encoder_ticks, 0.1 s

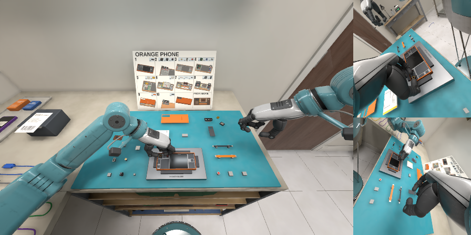R joints 46 65 -18 127 96 -83 -15, 400 -246 151, 0 0 -100, 42 91 0, 13, tips 17 27 106, 17 67 108, 6 43 74. L joints 47 30 -43 118 72 -86 -19, 386 59 31, -9 -1 -100, -9 100 0, 8, tips 17 -31 106, 18 -64 108, 7 -43 72. Torso joints 261. Base. Head 0 46. Camera 167 0 467, 70 0 -72, 0 -100 0
2572,2782,1842,3492,3135,1102,1874,13,17,27,106,17,67,108,6,43,74,2580,2385,1558,3392,2865,1071,1827,8,17,-31,106,18,-64,108,7,-43,72,261,0,0,2048,2048,2570

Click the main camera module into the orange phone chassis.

2572,2782,1843,3492,3135,1102,1874,13,17,27,106,17,67,108,6,44,74,2584,2385,1560,3394,2868,1067,1831,8,17,-30,107,17,-63,108,7,-43,73,261,0,0,2048,2048,2569
